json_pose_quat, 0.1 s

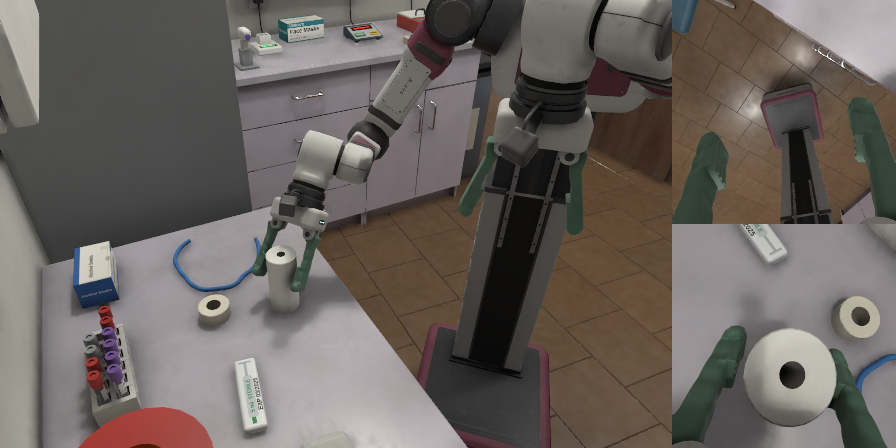R 475 -403 952, 61 -13 -78, -21 -98 0, 62. L 523 -69 1177, 0 0 -100, 0 -100 0, 100. Camera 1023 -117 1484, -77 -26 -58, -32 95 -1
{"right": {"position": [0.475, -0.403, 0.952], "rotation": [0.035, 0.939, -0.102, 0.326], "gripper": 0.062}, "left": {"position": [0.523, -0.069, 1.177], "rotation": [0.000, -1.000, 0.000, 0.000], "gripper": 0.100}}

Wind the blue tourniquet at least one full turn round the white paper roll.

{"right": {"gripper": 0.075}}
